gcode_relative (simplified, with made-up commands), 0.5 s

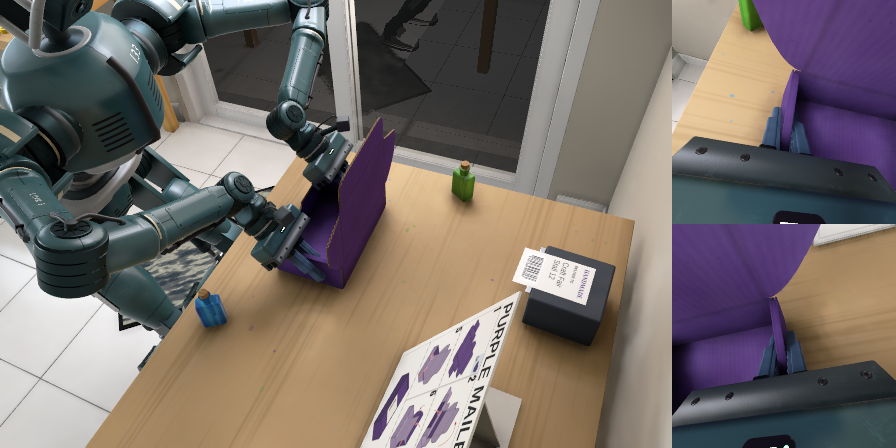R 524 -100 32, 71 -2 -70, -3 -100 1, 9. L 526 110 30, 71 -2 -70, -2 -100 0, 10. Base. Camera 854 -636 852, -31 59 -74, 92 38 -9

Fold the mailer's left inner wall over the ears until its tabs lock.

T1 G91 G1 X0.0 Y-0.2 Z0.8 A0.2 B0.1 C0.0 S30.3
T2 G91 G1 X-0.3 Y0.0 Z-0.3 A-0.3 B0.0 C0.1 S30.5
